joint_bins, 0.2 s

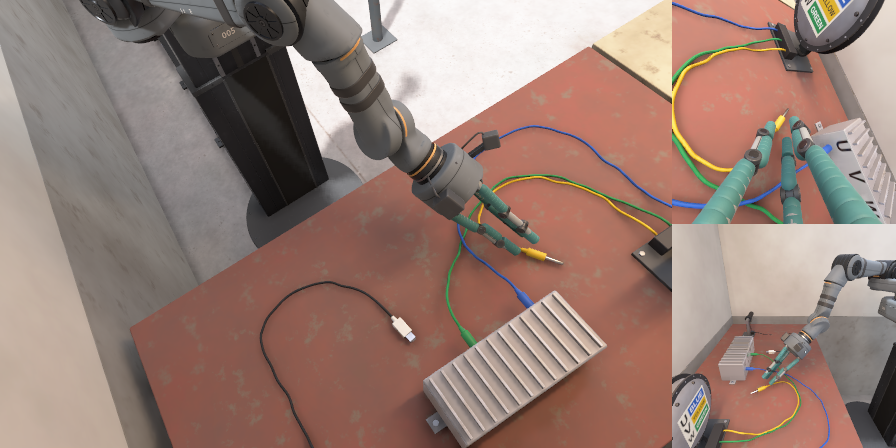R joints 60 -92 78 81 11 -36 98, 684 194 48, 68 40 -61, 53 31 79, 27. Torso joints 879. Camera 879 -147 789, -48 12 -87, 52 84 -16

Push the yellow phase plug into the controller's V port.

118 138 137 115 124 132 128 53 128
